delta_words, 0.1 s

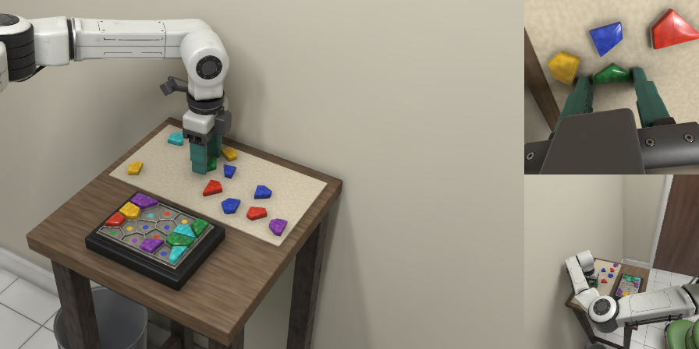R -75 815 1052, 0 100 0, -39 0 -92, 49. Base. Camera 836, 3 63 78, 100 -4 0

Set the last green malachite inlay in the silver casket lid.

R right 0 tipaway 0 close 16 B500500500
